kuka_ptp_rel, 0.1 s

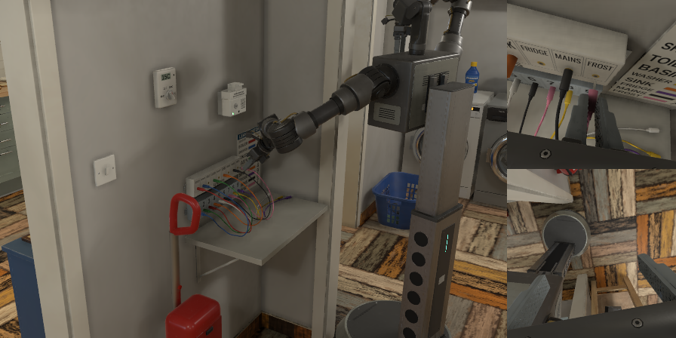R joints -8 142 63 134 -65 64 164, 281 -250 665, 0 0 -100, 34 -94 0, 110. L joints 31 61 -47 109 -47 -54 115, 545 445 213, 61 18 -77, 28 -96 -1, 10. Torso joints 929. Base. Camera -1040 1891 966, 69 -65 -34, -68 -73 0

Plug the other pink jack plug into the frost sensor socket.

R: PTP_REL {A1 -0.07, A2 0.03, A3 -0.07, A4 -0.07, A5 -0.04, A6 -0.06, A7 -0.11}
L: PTP_REL {A1 0.08, A2 -0.12, A3 -0.01, A4 -0.44, A5 0.23, A6 0.20, A7 -0.41}
L: GRIP(0.0)
